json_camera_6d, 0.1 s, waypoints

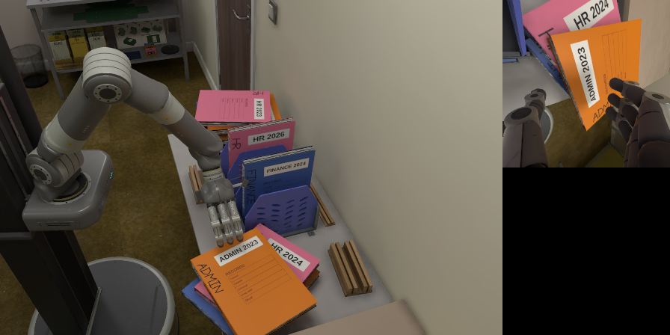R -74 203 1292, 23 97 11, 17 7 -98, 114, tips 0 -87 178, 30 49 178, 0 50 178, -30 50 178. Base. Camera 1181, 1 -74 -67
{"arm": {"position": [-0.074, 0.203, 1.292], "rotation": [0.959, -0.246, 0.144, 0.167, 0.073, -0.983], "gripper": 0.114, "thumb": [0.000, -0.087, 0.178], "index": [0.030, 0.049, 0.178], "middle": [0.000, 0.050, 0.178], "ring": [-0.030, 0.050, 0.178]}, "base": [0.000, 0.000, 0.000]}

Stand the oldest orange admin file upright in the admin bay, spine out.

{"arm": {"position": [-0.085, 0.204, 1.305], "rotation": [0.925, -0.292, 0.245, 0.238, -0.061, -0.969], "gripper": 0.095, "thumb": [0.000, -0.078, 0.176], "index": [0.030, 0.036, 0.178], "middle": [0.000, 0.038, 0.178], "ring": [-0.030, 0.038, 0.178]}, "base": [0.000, 0.000, 0.000]}
